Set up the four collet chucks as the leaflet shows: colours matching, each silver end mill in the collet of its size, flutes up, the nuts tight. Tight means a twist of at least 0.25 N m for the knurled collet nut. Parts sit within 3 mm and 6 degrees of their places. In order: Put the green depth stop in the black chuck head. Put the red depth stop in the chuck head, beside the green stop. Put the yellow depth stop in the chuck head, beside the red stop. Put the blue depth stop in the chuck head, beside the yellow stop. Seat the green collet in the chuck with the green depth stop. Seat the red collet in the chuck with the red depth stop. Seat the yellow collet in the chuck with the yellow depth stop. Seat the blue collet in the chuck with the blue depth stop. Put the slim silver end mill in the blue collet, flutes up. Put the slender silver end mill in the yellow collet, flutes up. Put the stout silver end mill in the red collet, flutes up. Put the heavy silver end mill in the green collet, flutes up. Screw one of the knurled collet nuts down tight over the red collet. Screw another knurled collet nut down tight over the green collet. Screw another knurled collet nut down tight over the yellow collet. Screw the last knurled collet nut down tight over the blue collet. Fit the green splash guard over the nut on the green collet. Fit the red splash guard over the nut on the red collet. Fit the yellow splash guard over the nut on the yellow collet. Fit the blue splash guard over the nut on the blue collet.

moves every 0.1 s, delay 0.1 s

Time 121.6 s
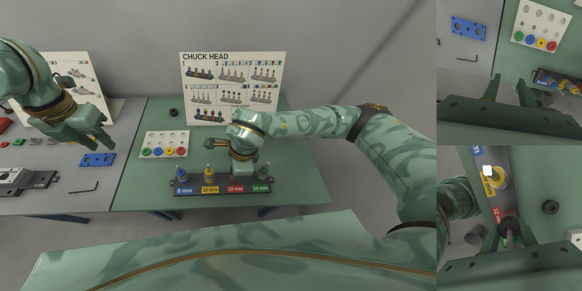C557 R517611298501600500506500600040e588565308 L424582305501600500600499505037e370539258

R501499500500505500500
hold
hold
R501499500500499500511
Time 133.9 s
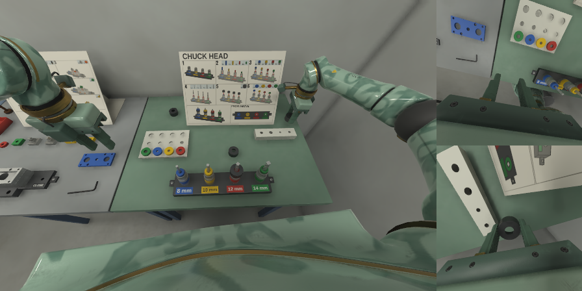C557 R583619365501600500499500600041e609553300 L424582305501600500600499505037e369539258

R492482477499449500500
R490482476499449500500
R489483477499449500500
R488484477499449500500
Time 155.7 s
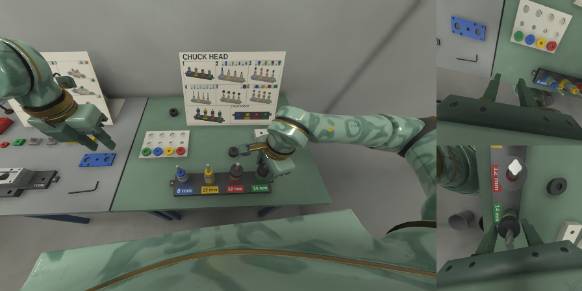C557 R539611299501600499460501592051e610561296 L424583305501600500600499505037e369539258

R500500499500448500500
R500500500500448500500
R500499500500448500500
R500499500500448500500
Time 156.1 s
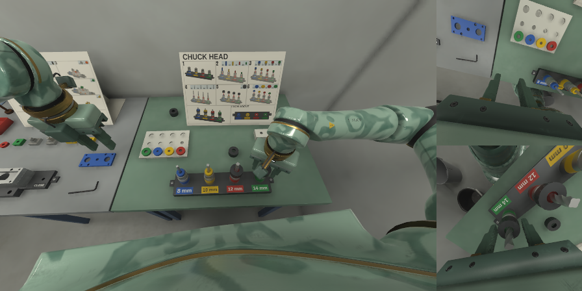C557 R539611299501600499407501536051e611555298 L424583305501600500600499505037e369539258

R500499500500448500500
R500499500500448500500
R500500500500448500500
R501500499500447500500
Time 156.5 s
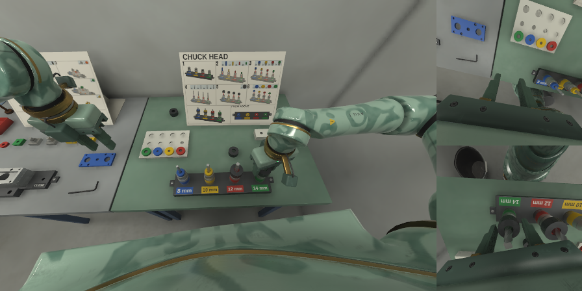C557 R539611299501600500408501460051e610549300 L424583305501600500600499505037e369539258

R501499499500447500500
R500499499499448500500
R500499500499448500500e496482505
R500500501500448500500
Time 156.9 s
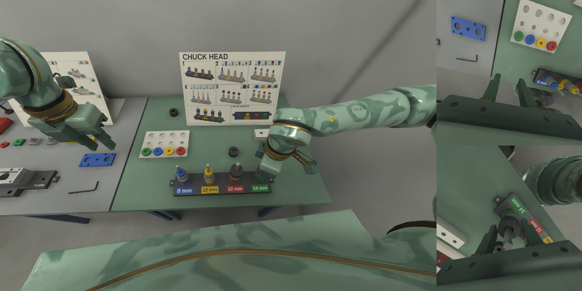C557 R539611298501600499464500407051e610543302 L424582305501600500600499505037e369539258

R500499500500448500500
R500499499500448500500
R500499500500447500500
R500500500500448500500
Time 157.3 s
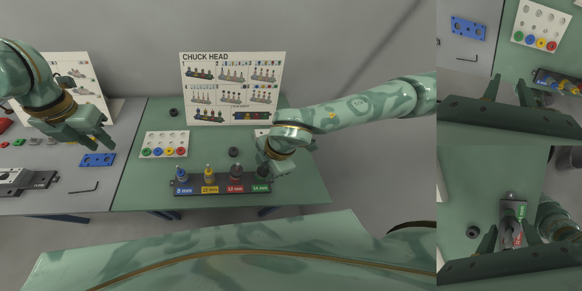C557 R539611298501600500541499409051e608536304 L424583305501600500600499505037e369539258

R500500500500452500500
R500500499500469500500
hold
hold
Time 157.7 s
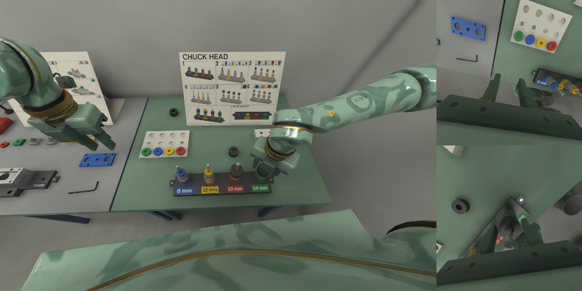C557 R539611298500600500583500445051e607532305 L424583305501600500600499505037e369539258

R500500500
R500500500500500500480
hold
hold
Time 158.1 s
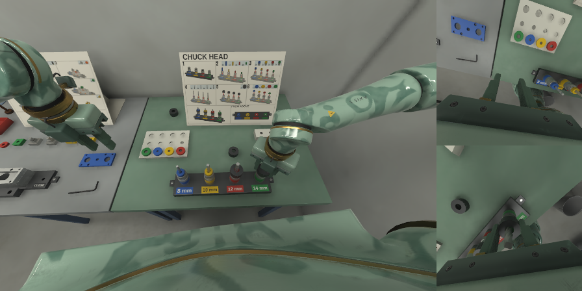C557 R539611298500600500583499445040e607532305 L424583305501600500600499505037e369539258

hold
R500500500500512500500
R500500500500533500500
R500500500500548500500
R500500500500553500500
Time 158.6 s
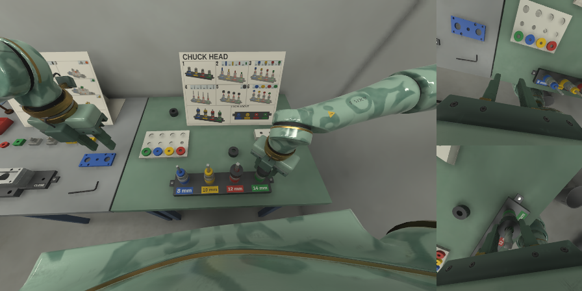C557 R540611298501600500569499428040e607533305 L424582305501600500600499505037e369539258

R500500500500554500500
R500500500500554500500
R500500500500554501500
R500500500500553501500
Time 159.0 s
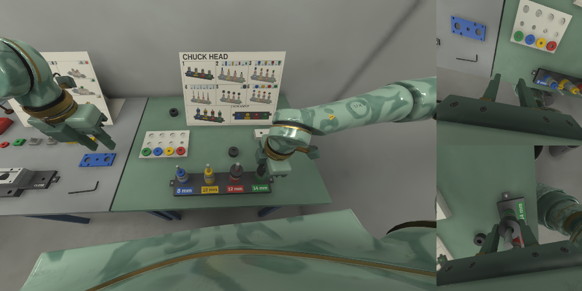C557 R540611298501600499496499400040e609540303 L424582305501600500600499505037e369539258

R500499500500553500500e502511497
R500499500500553500500
R500499500500553500500
R500499500500553500500
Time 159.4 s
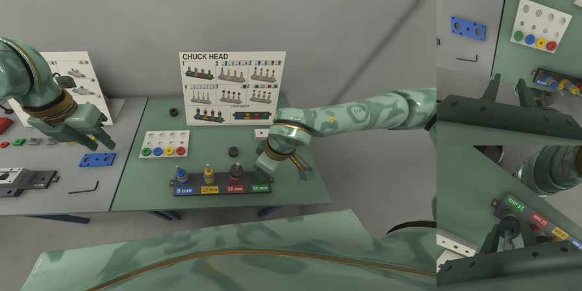C557 R540611298501600499426500433040e610546301 L424582305501600500600499505037e369539258

R500499500500553500500
R500499500500552500500
R500499500500553500500
R500499500500552500500
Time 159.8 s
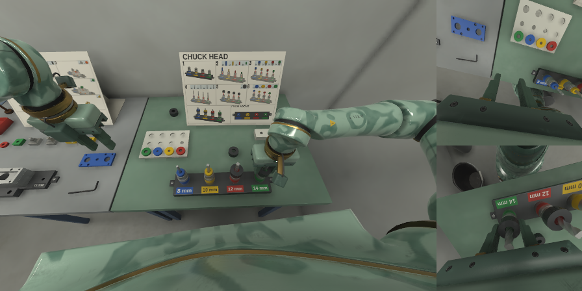C557 R540611298501600499400501506040e611552299 L424582305501600500600499505037e369539258

R500499500500553500500
R500499500500553500500
R500499500500547500500
R500499500500538500500e499507497
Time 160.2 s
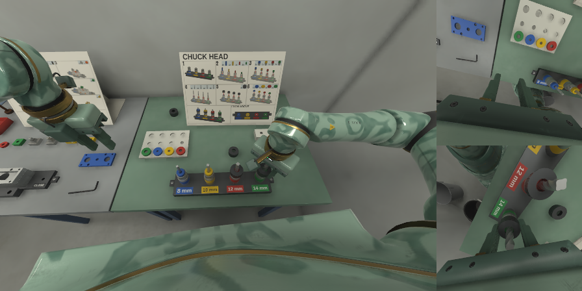C557 R540611298501600499434501575040e611558297 L424582305501600500600499505037e369539258

R500499500500532500500
R500499500500530500500
R500499499500524500500
R500499499500513500500
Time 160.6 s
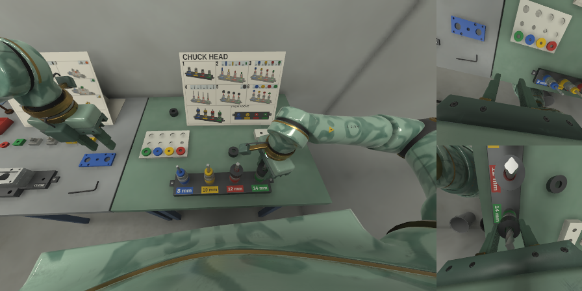C557 R540611299501600499478501598040e611562295 L424583305501600500600499505037e369539258

hold
hold
R500499500500502500517
hold
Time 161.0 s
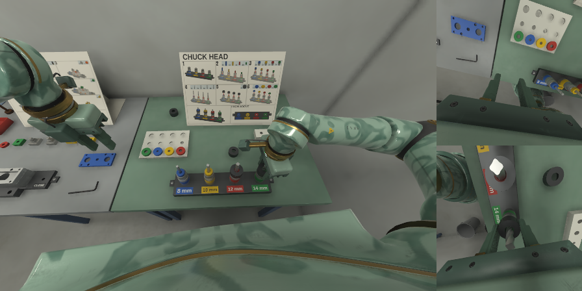C557 R540611299501600500487500599041e611563295 L424583305501600500600499505037e369539258

hold
R500500499
R500494499
R500483499
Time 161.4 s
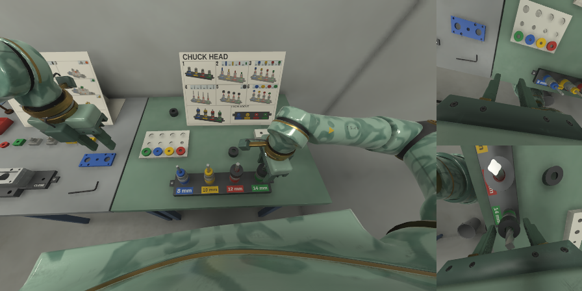C557 R540611299501600499489501599058e611563295 L424583305501600500600499505037e369539258

R500473499
R500466500
R503465500 L507500501500500500523
R510468502 L518500504
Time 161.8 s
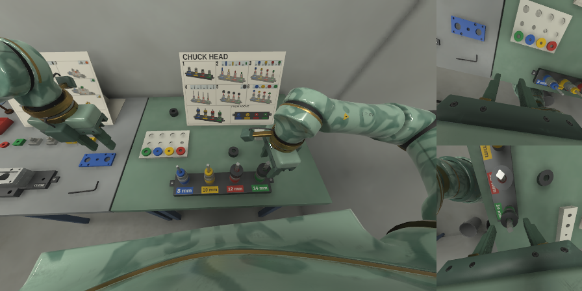C557 R540599299501600500489500599058e610558298 L424583305501600500600499505037e369539258

R522474506 L531503508
R536479509 L542507511
R546484512 L548510512e528509541
R550488513 L549512513e532511540
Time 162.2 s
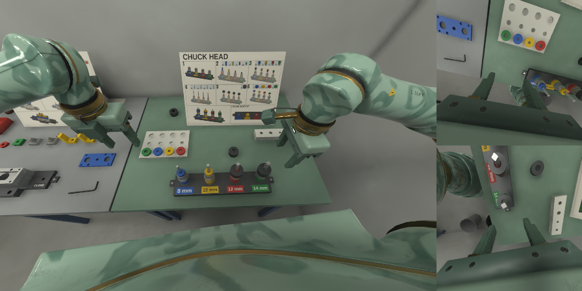C557 R551588301500600500489500599058e618549293 L439585309500600500600500505060e376540269

R550491512 L548514512e534511537
R550493513 L548514512501501500500e536511534
R549494513 L548515513
R547495512 L548516513
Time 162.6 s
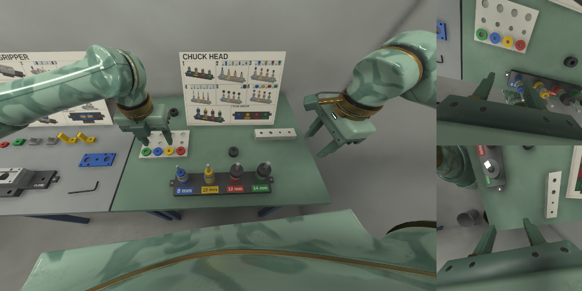C557 R572584307500600499489501599058e632540273 L459591314500600500600500504060e390544286

R539497509 L548517512
R526498506 L547517512e542515519
R514499503 L547518512e544517516
L546519512e544517513
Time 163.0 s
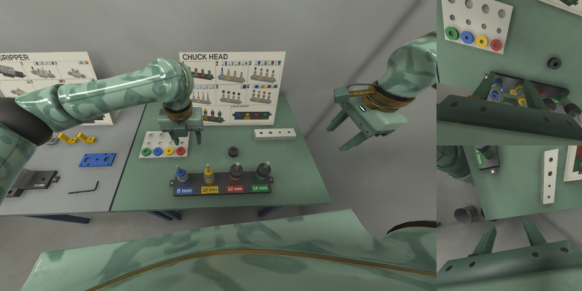C557 R586583311500600499489501599058e637535261 L480598320500600500600500504060e409549297

R501500500 L545521512
L545522512
L544523512
L543525511
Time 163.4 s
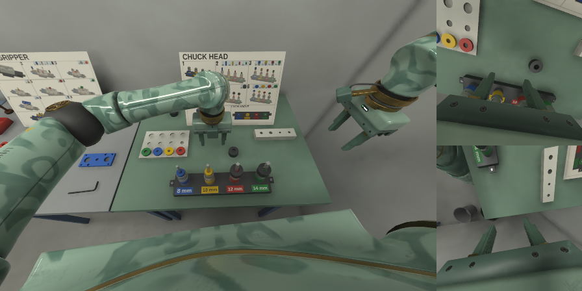C557 R587583311500600499489501599058e637535260 L500607324500600499600500504060e429555301

L539528510
L534531509
L525529507
L513521504
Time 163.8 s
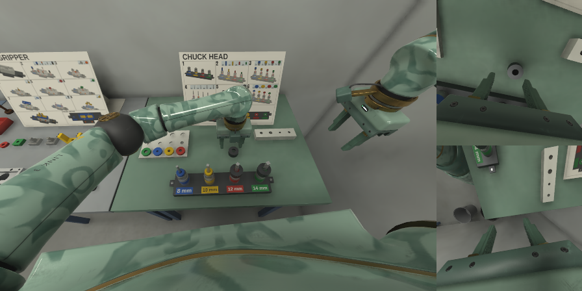C557 R587583311500600499489501599058e637535260 L516620328500600499600500504060e448562300

L504513502
hold
L499501500
hold
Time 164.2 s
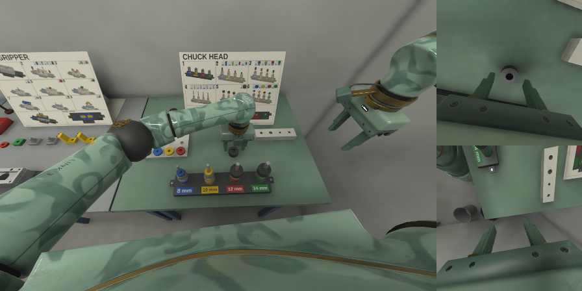C557 R587583311500600499489501599058e637535260 L518624329500600500600500504060e453565298

hold
hold
hold
L499500500
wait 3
L501509499
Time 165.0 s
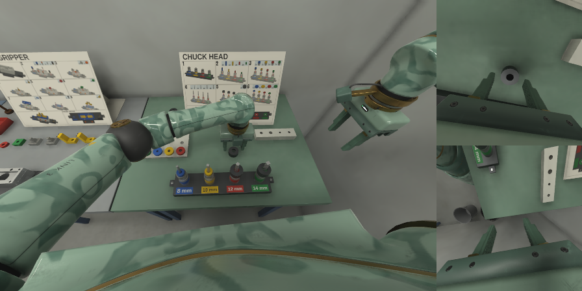C557 R587583311500600499489501599058e637535260 L518624329501600500600499504060e452565298

L501517499
L501518499
L500514500
L500508500
